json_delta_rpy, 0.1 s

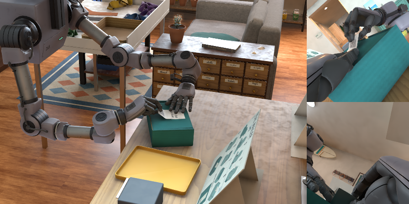R 584 -146 940, 79 49 -38, 32 19 93, 0, tips 15 40 124, 21 51 125, 5 50 124, -12 43 56, -28 40 51. L 640 -19 860, 2 -38 -93, 1 93 -38, 32, tips 56 -104 75, 31 -146 94, 5 -156 99, -20 -147 95, -44 -119 89. Base. Camera 969 -1666 1781, -23 86 -46, 96 27 2

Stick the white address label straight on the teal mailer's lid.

{"left": {"position": {"x": -0.5, "y": -0.3, "z": -2.0}, "rotation": {"roll": 0.0, "pitch": 1.3, "yaw": 0.2}, "grip": 0.18, "index": {"index_x": -0.8, "index_y": -1.1, "index_z": -0.5}, "middle": {"middle_x": 0.0, "middle_y": 2.1, "middle_z": 1.7}}}
